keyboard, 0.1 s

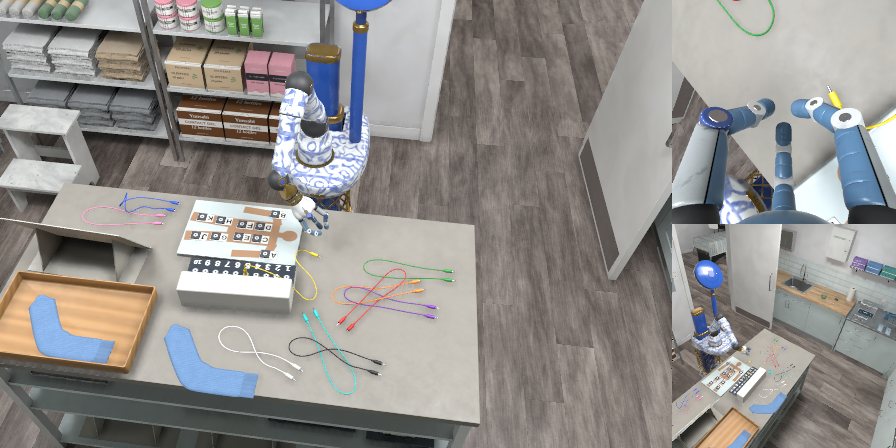R -30 1680 1401, 57 80 -17, -81 58 -1, 20, tips 0 -19 147, 15 8 146, -15 8 146. Base. Camera 1796, 1 76 65, 100 -1 0

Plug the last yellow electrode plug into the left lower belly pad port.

> a12 f10 w2 i2 e5 l3 z4
